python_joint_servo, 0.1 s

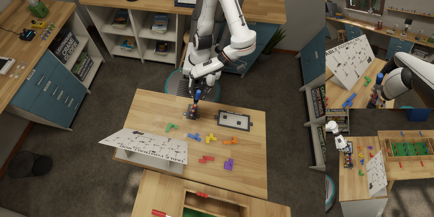R joints -22 -11 110 -72 88 99, 558 19 280, 43 2 -90, 10 -99 3, 5, tips 22 48 176, 23 84 178, 9 64 89, -14 61 80, -31 59 72. Torso joints 386. Base. Camera 947 -28 958, -38 -15 -91, -23 97 -6
arm.servo_j([-0.384, -0.191, 1.926, -1.256, 1.544, 1.732])
arm.gripper.move(0.005)
arm.move_thumb(0.022, 0.048, 0.176)
arm.move_index(0.023, 0.084, 0.178)
arm.move_middle(0.009, 0.064, 0.089)
arm.move_ring(-0.014, 0.061, 0.080)
arm.move_little(-0.031, 0.059, 0.072)
torso.move(0.386)
base.move(0.000, 0.000, 0.000)

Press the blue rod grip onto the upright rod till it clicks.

arm.servo_j([-0.382, -0.185, 1.947, -1.251, 1.524, 1.755])
arm.gripper.move(0.000)
arm.move_thumb(0.024, 0.077, 0.166)
arm.move_index(0.027, 0.057, 0.167)
arm.move_middle(0.009, 0.063, 0.090)
arm.move_ring(-0.015, 0.060, 0.080)
arm.move_little(-0.030, 0.059, 0.073)
